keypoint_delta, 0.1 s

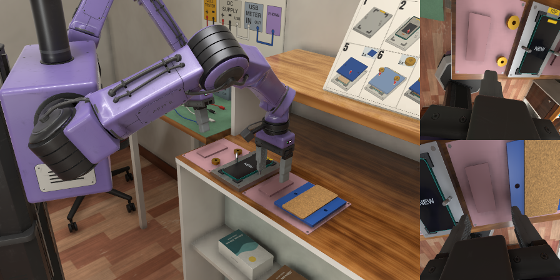R 160 578 922, 0 100 0, 64 0 -77, 71. L -26 548 1132, 18 96 -21, 62 -28 -73, 0. Base. Camera 654, -1 46 89, 100 2 0

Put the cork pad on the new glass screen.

R543501449494500507506500493 L500500500 B500500500
